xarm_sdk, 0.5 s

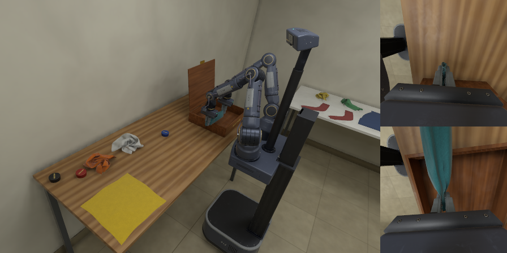R 407 -182 146, -1 0 -100, 100 0 -1, 8. L 409 56 145, 0 1 -100, 100 -1 0, 5. Base. Camera -207 1291 1006, 44 -71 -55, -81 -58 11
right.set_servo_cartesian([407.1, -182.3, 146.0, -179.7, 0.1, 89.7])
right.set_gripper_position(62)
left.set_servo_cartesian([408.6, 56.0, 145.2, -179.8, -0.3, 89.5])
left.set_gripper_position(40)
base.move(0.0, 0.0, 0.0)

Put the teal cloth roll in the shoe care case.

right.set_servo_cartesian([407.7, -182.2, 145.8, -179.6, 0.1, 89.7])
right.set_gripper_position(42)
left.set_servo_cartesian([409.3, 56.1, 145.1, -179.8, -0.3, 89.5])
left.set_gripper_position(21)
base.move(-0.1, -12.0, 0.0)
